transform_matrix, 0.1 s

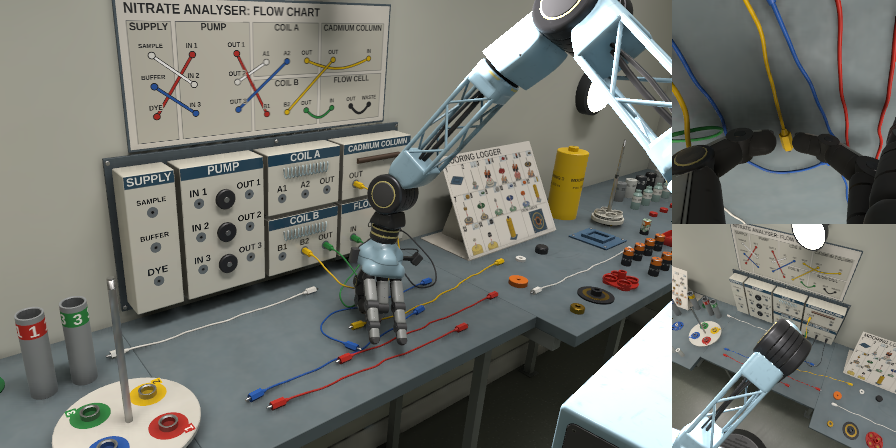R 719 -82 27, 3 18 -98, -89 45 5, 16, tips 0 -20 158, 30 123 159, 0 19 160, -30 125 157. Base. Camera 13 701 652, 67 -65 -37, -68 -73 3
matrix: -0.454 -0.890 0.032 0.719 -0.874 0.452 0.178 -0.082 -0.172 0.053 -0.984 0.027; gripper: 0.016; thumb: 0.000 -0.020 0.158; index: 0.030 0.123 0.159; middle: 0.000 0.019 0.160; ring: -0.030 0.125 0.157
base: 0.000 0.000 0.000

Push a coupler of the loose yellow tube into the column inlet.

matrix: -0.459 -0.888 0.034 0.719 -0.871 0.458 0.177 -0.082 -0.173 0.051 -0.984 0.008; thumb: 0.000 -0.021 0.158; index: 0.030 0.125 0.156; ring: -0.030 0.124 0.157
